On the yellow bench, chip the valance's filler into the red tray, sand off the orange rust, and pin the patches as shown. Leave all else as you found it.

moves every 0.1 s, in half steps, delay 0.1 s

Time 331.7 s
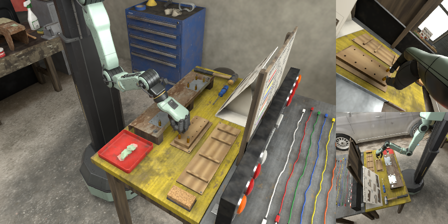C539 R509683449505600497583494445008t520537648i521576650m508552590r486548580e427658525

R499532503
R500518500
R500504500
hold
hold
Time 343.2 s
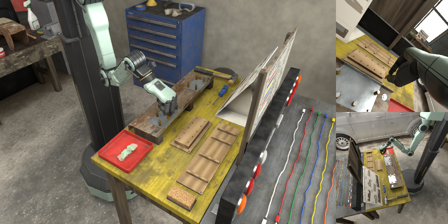C539 R494665458506600495583492445000t519545648i522568650m508554576r487552567e421660530

R420510549
R442528536
R470548520
R488548507t504516494i503484494
R497536502t503510497i502490497m500500499
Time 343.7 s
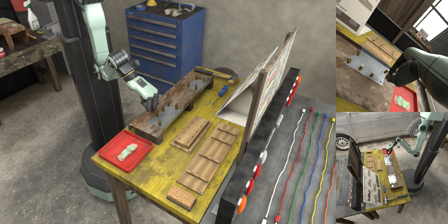C539 R476670469506600496583493445000t519545648i522568650m508554576r487552567e409661548

R500520500t502508497i501492497
hold
Rt502508498
hold
hold
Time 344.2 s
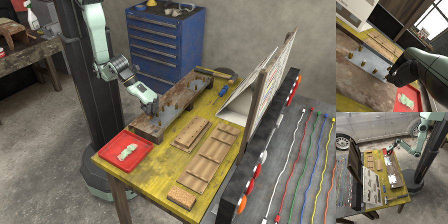C539 R476675470505600496583493445000t519544648i522568650m508554575r487552567e408661550

R499500498502500499500
R498502497503500498500
R501504497
R501506497
R500510500
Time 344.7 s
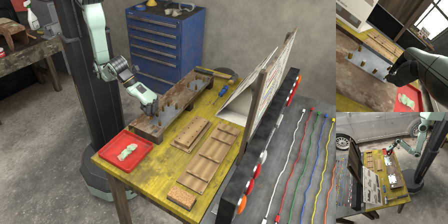C539 R476676469506600498583493445000t520544649i522568650m508554575r487552567e408661550

R498512501
R498510501t502510496
R500510500t502513496i502489497
Rt502514495i502487495
Rt502516495i502485495
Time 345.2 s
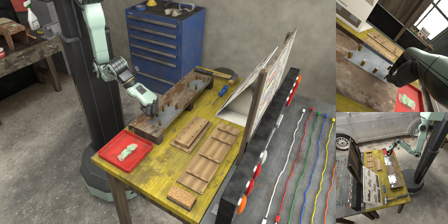C539 R476677469507600497583493445000t520545648i522568650m508554575r487552567e408661551

Rt503519494i503482493
R500502500t503520493i503481493
R500496500t503519493
R500492500
R500488500t502513496i502487495
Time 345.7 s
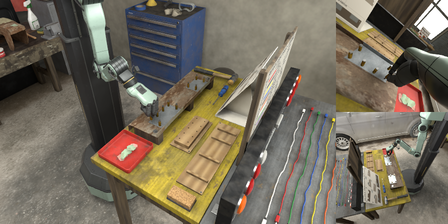C539 R476676469506600498583493445000t520546648i522568650m508554575r487552567e408661550

Rt501508497i501492497
hold
hold
hold
hold
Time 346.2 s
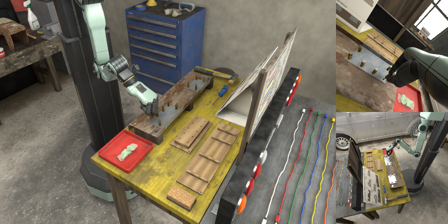C539 R476675469506600498583493445000t519544648i522568650m508554575r487552567e409661550

R500502500503500501500
R500504500
R500506500
R500506500
R500510500
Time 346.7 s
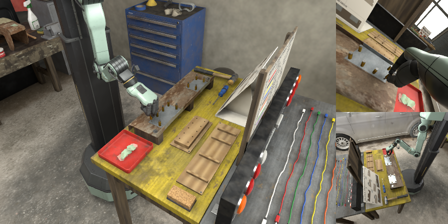C539 R476676469506600499583494445000t519544648i522568650m508554575r487552567e409661549

R500512500
R500508500
hold
Rt502511497i501490497
Rt502513496i502488496
R500504500t503516495i503485494m500500501
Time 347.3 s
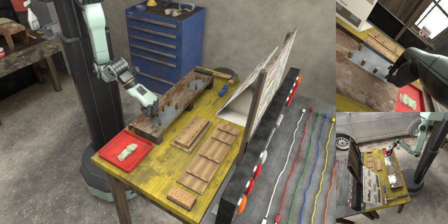C539 R476678469506600499583494445000t519545648i522568650m508554575r487552567e408661550

R500510500t503517494i503483493
R500516500t503519493i503481492
R500520500i503482493
R498520501
R500522500
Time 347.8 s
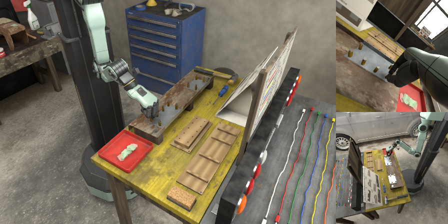C539 R476679469506600499583494444000t519545648i522567650m508554576r487552567e408661551

R500522500
R500516500
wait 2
R500514500t501510497i501490497
R500512500t500501500i500499500
R500508500t500499500i500501500
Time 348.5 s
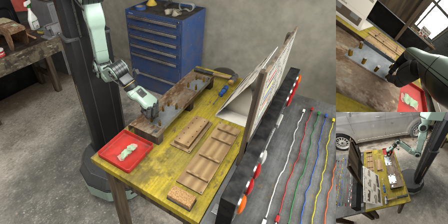C539 R476680469507600498583494445000t519545648i522568650m508554576r487552567e408661551

R500506500t500501500i500499500
R500504500t500501500i500499500
R500498500
R500486500t501497499i500502499
R500472500t501500499i500500499m500500501r500500501
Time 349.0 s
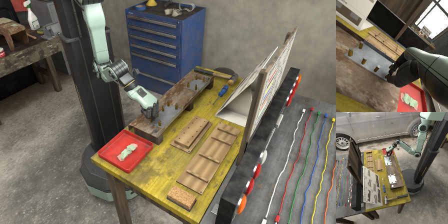C539 R476680469506600499583494444000t519543649i522570651m508554576r487552567e408661551

R500452493t501496499i500503499
R500436479501500502500t500498500m500500502r500498504
R497434455502500503500t500494501i499506501m500497505r500499506
R498438432502500503500t500496501m500499505r500499506
R497440423501500506500t500493501i498507501m500497506r500499506
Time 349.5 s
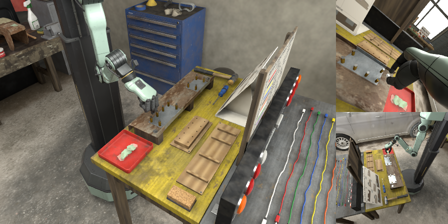C539 R475665462505600499583495444005t519539648i522574650m508552580r487551572e414661540

R498440425t500498500i499502500m500500508r500498505
R498444432500500504500t500496500i499504499r500498505
R497452442500500504500t500499500i500500499
R498466457t500496500i499503500
R500478472t500494500i499506500m500501501
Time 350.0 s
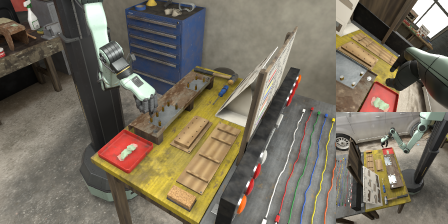C539 R474650443501600500583499444013t519534649i521579650m508552589r487548579e424656513

R499488487t500491500i499509500
Rt500489500i499511500
Rt500488500i499511500
hold
Ri500504500
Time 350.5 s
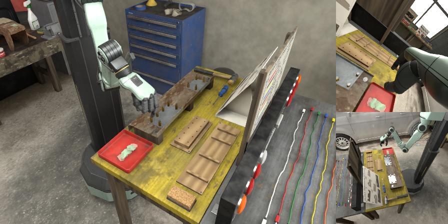C539 R474648441501600500583499444034t519519649i519593650m508553590r487548579e425654508

hold
hold
R500500500
hold
R500500500501500502500
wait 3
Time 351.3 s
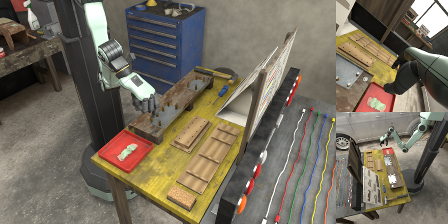C539 R474648441500600500583500444038t519516649i519596650m508553590r487548579e426654508

R500500500
hold
hold
hold
hold
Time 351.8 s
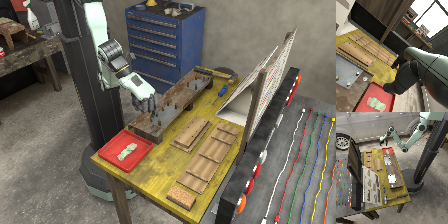C539 R474648441500600500583500444038t519516649i519596650m508553590r487548579e426654508

hold
hold
hold
hold
hold
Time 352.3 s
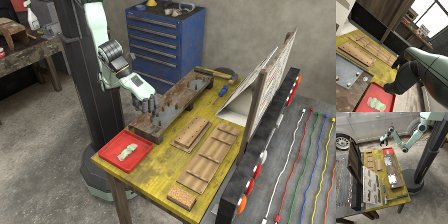C539 R474648441500600500583500444038t519516649i519596650m508553590r487548579e426654508

done
